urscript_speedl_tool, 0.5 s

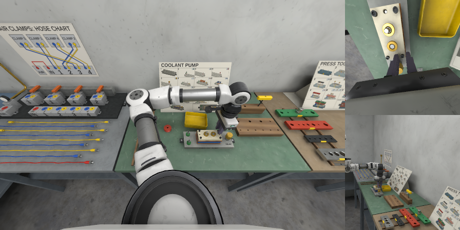R 234 481 326, 0 100 -1, -10 1 100, 19. Base. Head 0 49. Camera 562, 0 75 66, 100 0 0

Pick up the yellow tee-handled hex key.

speedl(in_tool([-0.061, 0.065, -0.082, 0.00, 0.00, -0.48]), a=5)
rq_move(212)
set_base([0.000, 0.000, 0.000])
set_head([0.00, 0.00])
